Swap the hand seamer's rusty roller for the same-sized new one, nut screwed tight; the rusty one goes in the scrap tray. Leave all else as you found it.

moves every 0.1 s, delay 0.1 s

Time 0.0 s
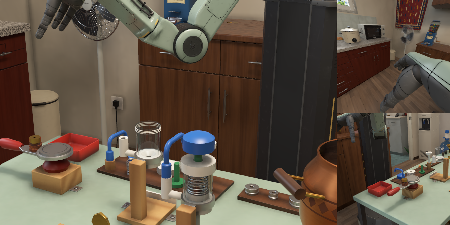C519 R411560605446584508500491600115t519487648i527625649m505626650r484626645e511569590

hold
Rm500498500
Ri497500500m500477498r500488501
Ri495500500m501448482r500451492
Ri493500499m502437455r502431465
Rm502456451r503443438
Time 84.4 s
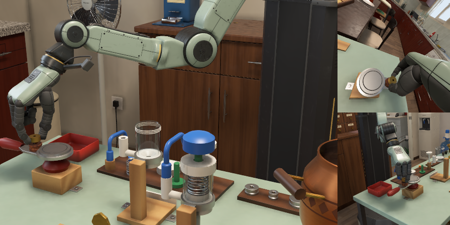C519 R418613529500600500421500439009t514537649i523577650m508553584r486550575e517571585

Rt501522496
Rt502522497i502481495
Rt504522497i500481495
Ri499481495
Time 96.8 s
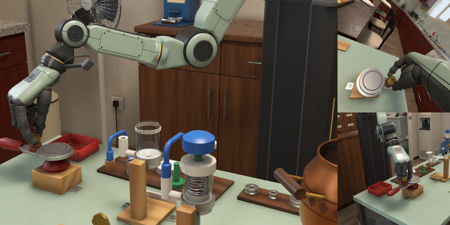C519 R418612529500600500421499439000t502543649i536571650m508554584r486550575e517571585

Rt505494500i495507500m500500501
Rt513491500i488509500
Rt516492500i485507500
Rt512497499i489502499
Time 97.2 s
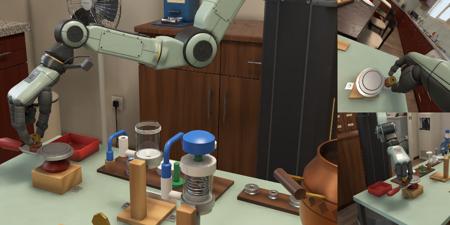C519 R418612529500600500421500439009t507538649i532579650m508554585r486550575e517571585

Rt506507498i495492498
Rt503516497i500484497
Rt503520496i502482496
Rt499518495i503482495
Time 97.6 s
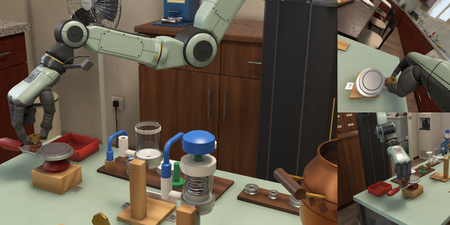C519 R418613529500600500421500439011t518536649i521578650m508554585r486550575e517571585

Rt498519495
Rt498519495i504481495
Rt499520495i505481494
Rt500521495
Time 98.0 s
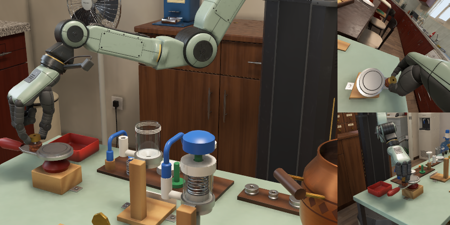C519 R418612529500600500421500439009t514537649i523577650m508554585r486550575e517571585

Rt502522496i503481494
Rt503522497i501481495
Rt505522497i501481495
hold
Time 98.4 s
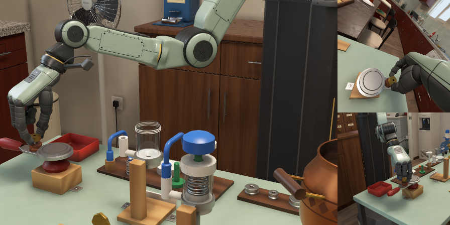C519 R418612529500600500421500439003t506542649i531573650m508554585r486550575e517571585

Rt497501500i503499500
Rt496498500i504502500
Rt497497500i503503500
Rt503495500i498506500
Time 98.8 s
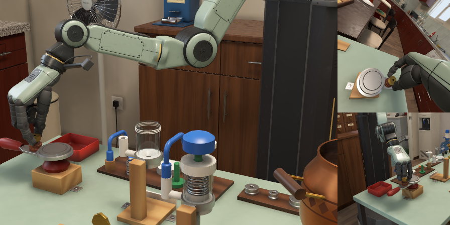C519 R418612529500600500421500439000t501543649i537571650m508554585r486550575e517571585

Rt510492500i491509500
Rt515491500i485508500
Rt514494500i487504500
Rt509503499i493496499
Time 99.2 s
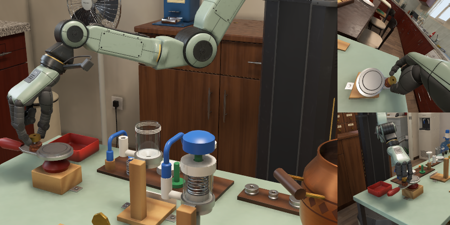C519 R418612529500600500421500439012t511536649i529581650m508554585r486550575e517571585

Rt504513497i498487497
Rt502519496i501482496
Rt498519495i502482495
Ri504482495
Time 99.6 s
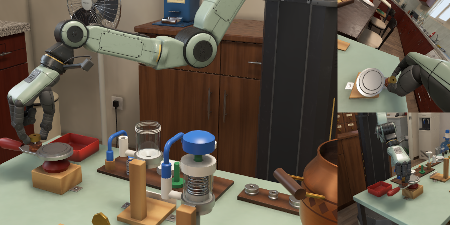C519 R418613529500600500421500439010t519537649i521578650m508554585r486550575e517571585

Rt498519495
Rt499520495i504482494
Rt500521495i504481494
Rt501522496i504481495
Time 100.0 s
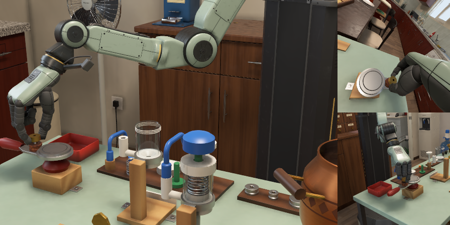C519 R418612529500600500421500439008t513538649i524577650m508554585r486550575e517571585

Rt502522496i503481495
Rt504522497i501481495
Rt506521497i499481494
Rt497503500i503498500
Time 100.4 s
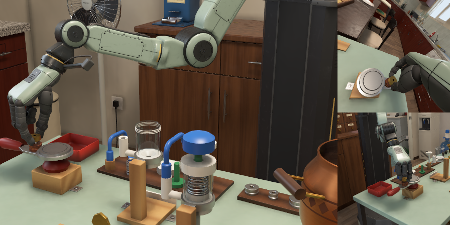C519 R418612529500600500421500439001t506543649i532573650m508554585r486550575e517571585

Rt496500500i504501500
Rt496499500i504502500
Rt500497500i500504500
Rt507493500i494508500
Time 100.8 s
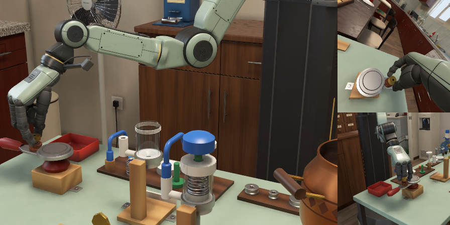C519 R418612529500600500421500439001t501543649i538572650m508554585r486550575e517571585

Rt514491500i487509500
Rt515492500i485507500
Rt511499499i490500499
Rt506509498i497490498
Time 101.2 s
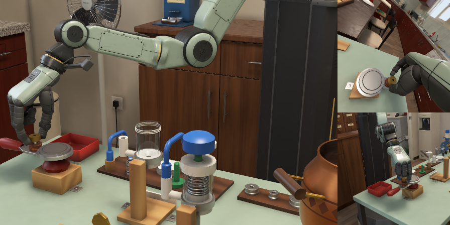C519 R418612529500600500421500439014t514535649i525582650m508554585r486550575e517571585

Rt503517496i501483496
Rt503519496i502482496
Rt498518495i502482495
Rt498519495i504482495
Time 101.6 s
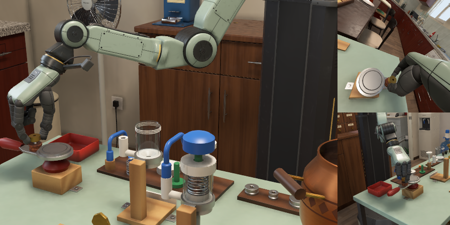C519 R418613529500600500421500439010t519537649i521578650m508554585r486550575e517571585

Rt498520495
Rt499520495i505481494
Rt501521495i504481494
Rt502521496i503481494
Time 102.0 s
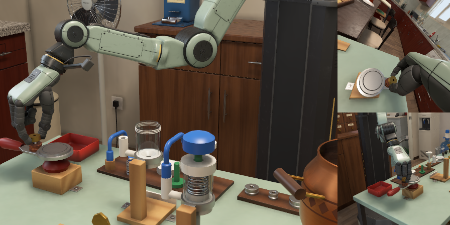C519 R418612529500600500421500439007t511539649i525576650m508554585r486550575e517571585

Rt504521497i501481494
Rt506521498i499481495
hold
Rt507510499i498491497
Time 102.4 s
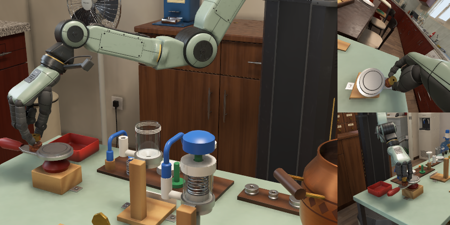C519 R418612529500600500421500439000t504544649i534571650m508554585r486550575e517571585

Rt501502500i502498499
Rt497497500i505503500
Rt499496500i502504500
Rt505493500i495508500
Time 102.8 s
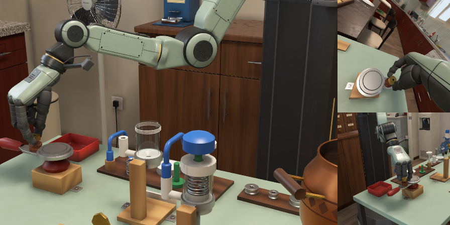C519 R418612529500600500421500439000t502544649i537571650m508554585r486550575e517571585

Rt512491500i488509500
Rt515492500i485507500
Rt498501500i501499500
Rt502498500i498499500m500499503r500499502
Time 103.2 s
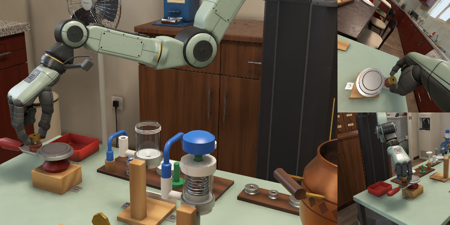C519 R418612529500600500421500439013t513535649i526581650m508554585r486550575e517571585

Rt506496499i495500500m500499505r500499505
hold
Rt505508500i496499500
Rt502506500i499495500
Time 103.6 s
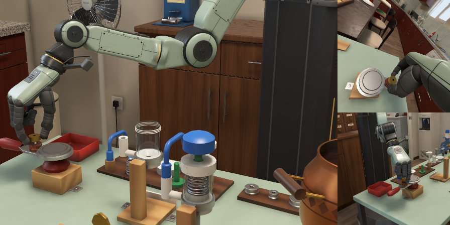C519 R418612529500600500421500439016t518532649i522581650m508553589r486549579e517571585

Rt501505500i500494500
Rt500503499i499497499
Rt501510497i501493497m500500498r500500498
Rt501516495i501487496m500499496r500500496
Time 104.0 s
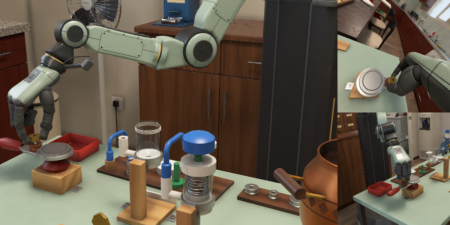C519 R418612529500600500421500439011t519536649i521579651m508553590r486549580e517571585

Rt501518495i502485496
Rm500500496r500500497
Rm500500496r500500497
Rt502516495m500500496r500500497
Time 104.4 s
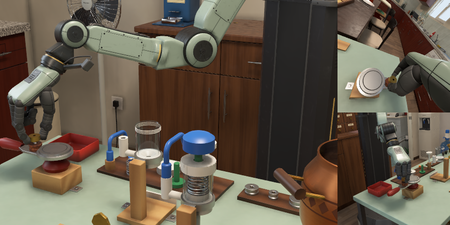C519 R418613529500600500421500439008t519538649i520578650m508552585r486549576e517571585

Rm500500496r500501497
Rm500500496r500501497
hold
Rm500500497r500501497
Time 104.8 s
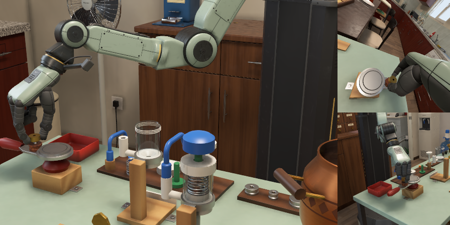C519 R418613529500600500421500439008t518538649i520578650m508552580r486550572e517571585

hold
Rm500501498r500501497
hold
hold
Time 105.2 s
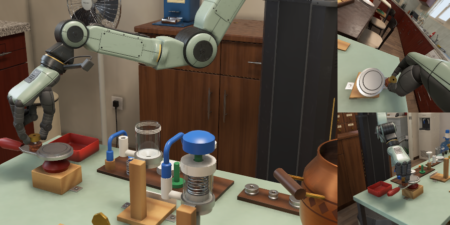C519 R418613529500600500421500439009t518538649i520578650m508553577r486551568e517571585

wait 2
Rt502513496i502487496m500500501r500500501
Rt500500499i500500499m500500502r500499502
Rt500495500i500505500m500500503r500499503
Rm500500503r500499503
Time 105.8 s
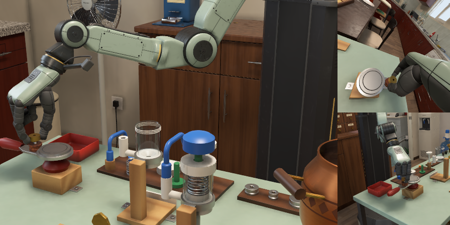C519 R418612529500600500421500439010t518537648i520578650m508553577r486551568e517571585

Rm500500503
Rm500500503r500500502
Rr500500502
Rt500504500i500496500m500500502
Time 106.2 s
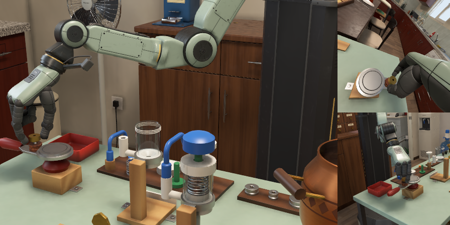C519 R418612529500600500421500439016t518533648i520583650m508553581r486550571e517571585

Rt501512498i501488498r500500501
Rt502519496i502481496r500500501
Rt498519495i503482495m500500501
hold
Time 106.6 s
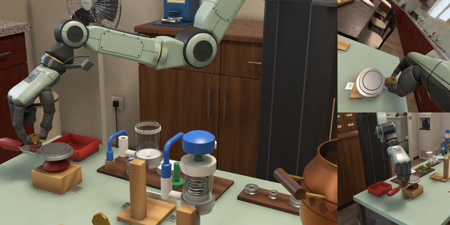C519 R418612529500600500421500439009t519537648i521578650m508553583r486550573e517571585

Ri504483495r500500501
Rt500518495i503482495m500500501
Rt501519495i503482495
Ri503482495
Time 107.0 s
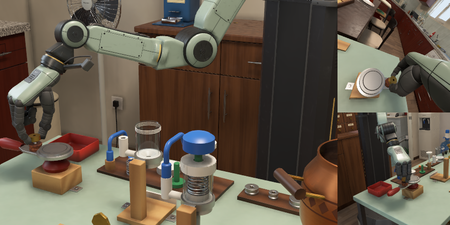C519 R418612529500600500421500439008t513538648i523577650m508553584r486550574e517571585

Rt502520496
Ri502482495
Rt504520496i501483494
Rt500501500i502500500
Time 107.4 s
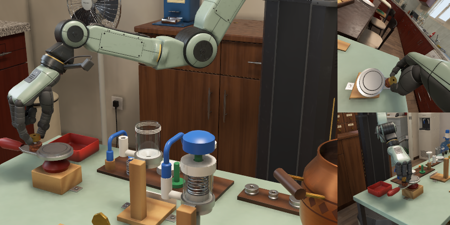C519 R418612529500600500421500439005t508540648i528575650m508553584r486550574e517571585

Rt500498500i502503500
Rt499496500i502505500
Rt500497500i500504500
Rt504496500i497504500
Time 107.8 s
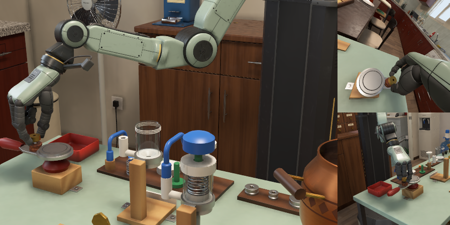C519 R418612529500600500421500439008t507538649i531578650m508553584r486550574e517571585

Rt508496500i493503500
Rt510497500i491503500
Rt507500500i493499500
Rt504508498i497492498
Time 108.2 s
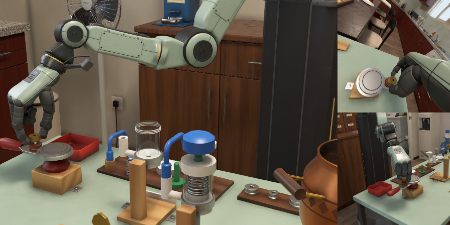C519 R418612529500600500421500439015t515534649i524582650m508553584r486550574e517571585

Rt503516497i501484497
Rt503519496i502482496
Rt499518496i503482496
hold
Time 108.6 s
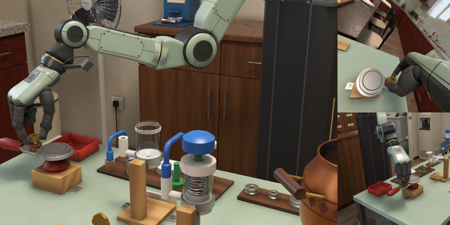C519 R418612529500600500421500439009t518537648i521578650m508553584r486550574e517571585

Rt499517495
Ri502483495
hold
hold
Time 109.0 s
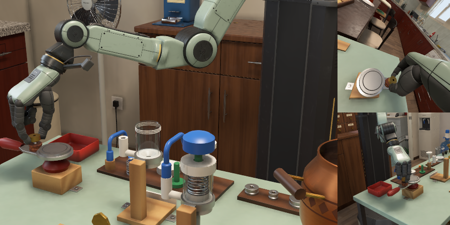C519 R418612529500600500421500439008t514538649i522577650m508553584r486550574e517571585

hold
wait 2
Rt505514496i501488496
Rt504504499i501498499
Rt502496500i500505500
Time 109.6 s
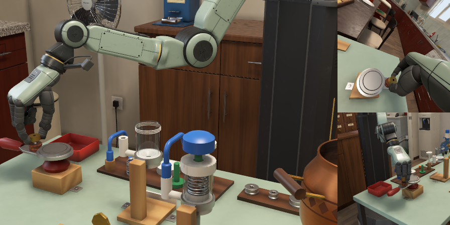C519 R418612529500600500421500439009t515538649i522578650m508553584r486550574e517571585

Rt501496500
hold
Rt501498500i499502500
hold
Rt500501500i500499500
Rt501499500i500499500m500500502r500500501
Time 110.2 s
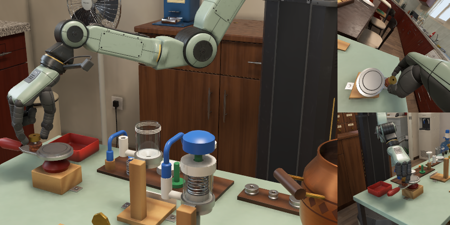C519 R418612529500600500421500439016t517533649i521583650m508553584r486550574e517571585

Rt502498500i499498500m500499505r500499505
Rm500500503
R500499500m499500503
R501497501
R501496501m500500501
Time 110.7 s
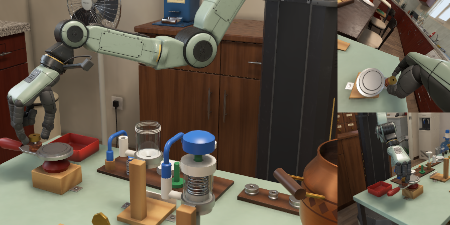C519 R418612529500600500421500439016t519531649i520581650m508552588r486549579e517571585

hold
hold
hold
Rt500503500i500496500
Rt500505500i500494500
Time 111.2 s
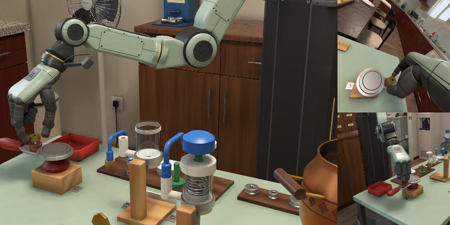C519 R418611529500600500421500439016t519531649i520581650m508552589r486549579e517571585

Ri500497500
Rt500504500i500500499
R501500501t501500500i501495499
Rt501504499i502490498m500500499r500500499
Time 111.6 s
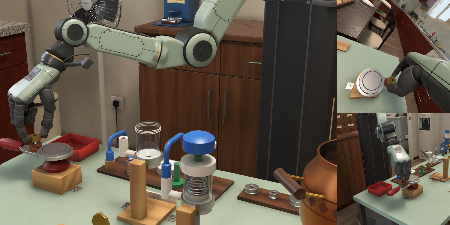C519 R418611529500600500421500439011t519536649i520580651m508552589r486549579e517571585

Rt501509498i502485497m500499496r500500496
Rt501512497i502484496
Rm500500496r500500497
Rm500500496r500500497
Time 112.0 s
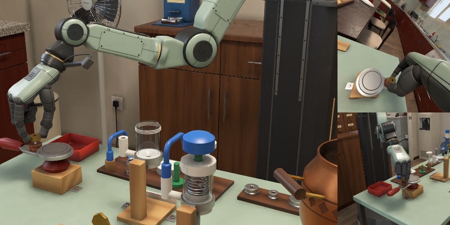C519 R418611529500600500421499439009t520537649i521578650m508552586r486549576e517571585

Rm500500496r500500497
Rm500500496r500501497
Rm500500496r500501497
R501499500
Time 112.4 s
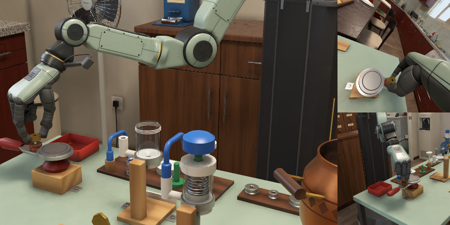C519 R418611529500600500421499439009t520537649i521578650m508552581r486549572e517571585

R501497500m500501497r500501497
R501494501
R501493501
R500493500m500501498r500501498
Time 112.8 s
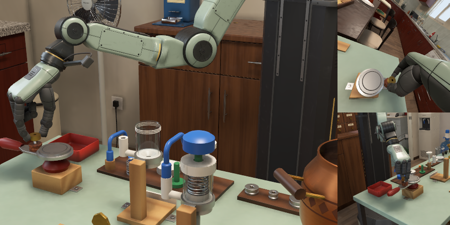C519 R418610529500600500421500439009t520537649i520578650m508553577r486551569e517571585

R500494500
R500495500
hold
hold
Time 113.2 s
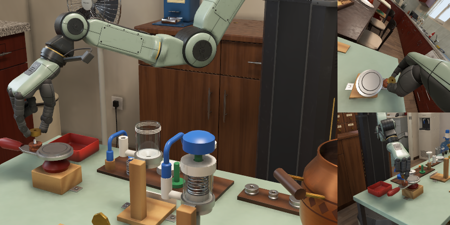C519 R418608529500600500421500439010t520536649i521577650m508554575r486552567e516571585

hold
R506500496500499500500
R514500492500498500500
R522501487500496500500
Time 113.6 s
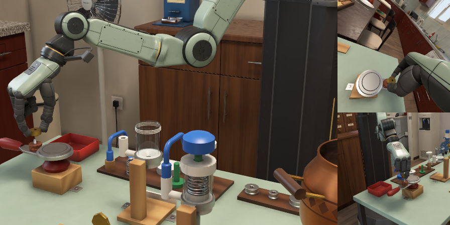C519 R419608529500600500421500438010t520536649i521577650m508554575r486552567e517571585

R527501485500496500500
R524506487500497499500
R516511491500497499500
R508512495
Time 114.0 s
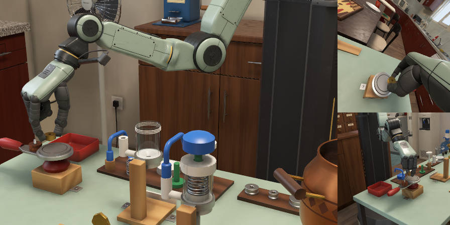C519 R430609523500600500425500434010t520536649i521577650m508554575r486552567e523574585

R503509498
R500505500
hold
hold
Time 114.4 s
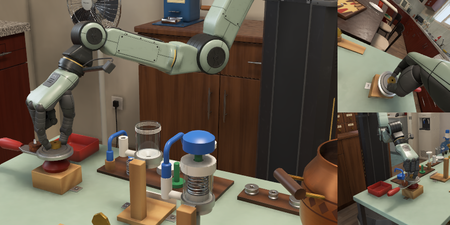C519 R432613522500600500426500433010t520536649i521577650m508554575r486552567e525575585

hold
Rt500506498i501493498
Rt500499500i500499500
Ri500501500
Ri500501500
Rt501500500i500501500
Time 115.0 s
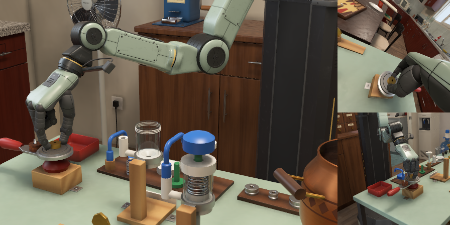C519 R432613522500600500426500433013t520534649i520578651m508554575r486552567e525575585

Rt500499500i500501500
Rt500495500i499505500m500500501r500500501
Rt500492500i499507499m500499506r500498506
Rt500492500i499507499m500498509
